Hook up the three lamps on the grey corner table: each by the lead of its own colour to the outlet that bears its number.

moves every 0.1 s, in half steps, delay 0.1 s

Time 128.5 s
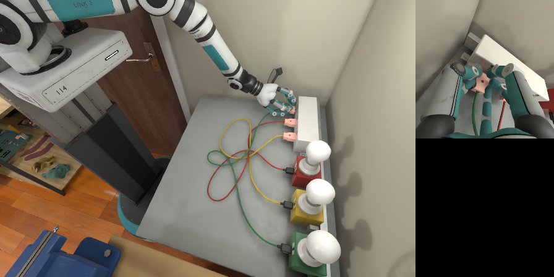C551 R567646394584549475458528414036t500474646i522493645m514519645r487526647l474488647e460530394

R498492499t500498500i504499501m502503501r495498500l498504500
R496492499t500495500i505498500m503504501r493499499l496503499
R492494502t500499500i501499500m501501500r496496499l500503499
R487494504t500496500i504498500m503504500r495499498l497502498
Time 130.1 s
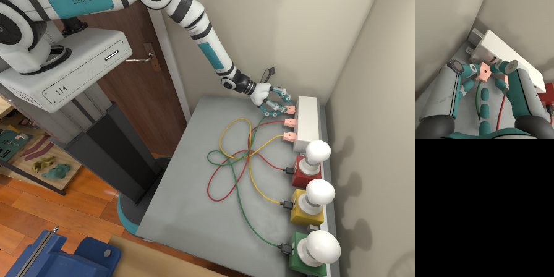C551 R560647396584548474458527414042t500472647i527491647m517523647r482525646l471491647e459528396

R498502499t500505500i495501500m497496500l506502500
R496502499t500505500i495502500m497496500r503496500
R498502501t500505500i495502500m496496500r503495500l506502500
R500502500t500505500i495502500m496496500l505502500
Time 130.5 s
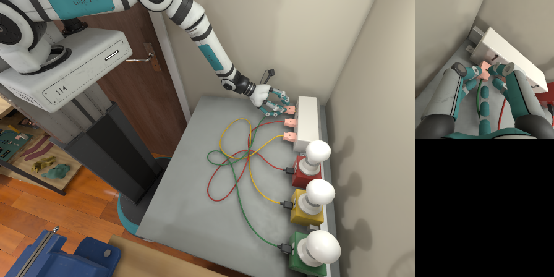C551 R560649396584548474458527414031t500478647i522493647m514518647r485521646l477492647e459529397

R501500498t500505500i495502500m496495500r503496500l505502500
R503498497t500504500i495502500m497495500r503496500l505502500
R507496496i496501500r503496500l505502500
R509494495r503496500l502501500
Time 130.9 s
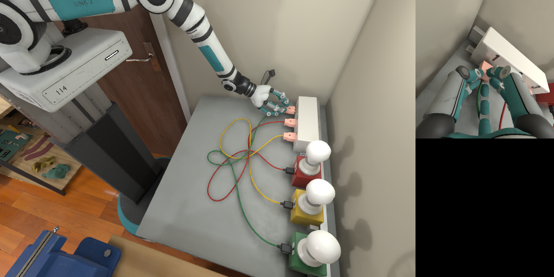C551 R561649396584549474458527414019t500484647i516495647m510514647r488516647l482494647e459530396

R515492494t500504498i495501497m496495497r503496498l506501497
R519490493499500498500t500507497i492503495m494492495r505493495l510503495
R523490492
R523490492
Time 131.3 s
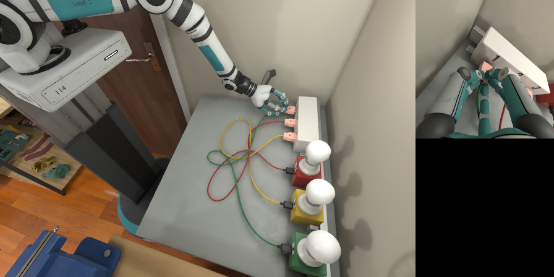C551 R562649396583550475458527413014t500488645i511497644m509511647r488515647l481494647e459530396

Ri497500499
R505494496t500500499i500499500m497496497r504496498l507502496
R496494499t500497500i503498502m500500499r502498500l505501498
R488488501t500491501i509497502m504505500r499502501l499499499
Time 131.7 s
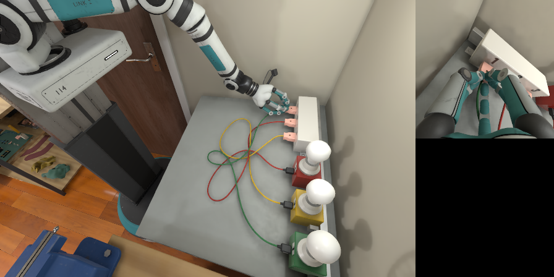C551 R562648395583549475458527414012t500488645i510497644m508511646r490514646l482494647e460530396

R482482503t500488501i512496502m507509500r495507501l493498500
R484484502t500487501i514496502m508511501r493510501l488497501
Rt500488501i513496501m508511501r493510501l488496501
Rt500489501i512496501m507510501r493510501l488496501
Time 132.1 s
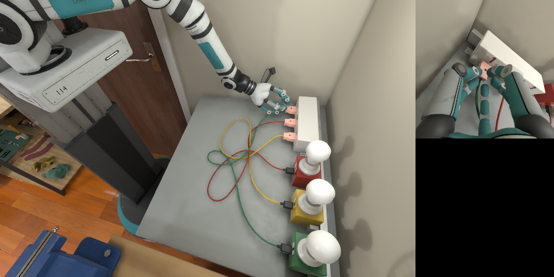C551 R560646396584548474458527414033t500475646i523493646m514519646r486520646l476492646e459527396

Rt500492500m505507500r495507500l492497500
Ri505498500
hold
R494494500m501501500
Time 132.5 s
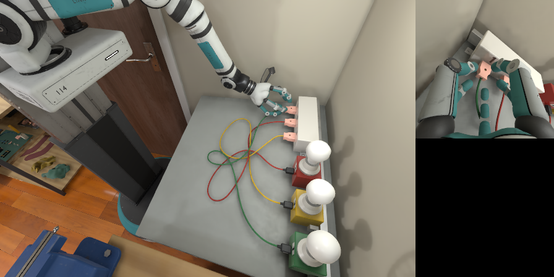C551 R560646396584548474458527414053t500465647i532490647m520527646r480528647l467489647e459527396

R485484504501500504500t500496500i504499500m502504500r497503500l496499500
R471470508502500508500t500493500i507498500m504506500r496506500l493498500
R458452512504500513500t500491500i509497500m506508500r494508500l491497500
R448438514505500517500
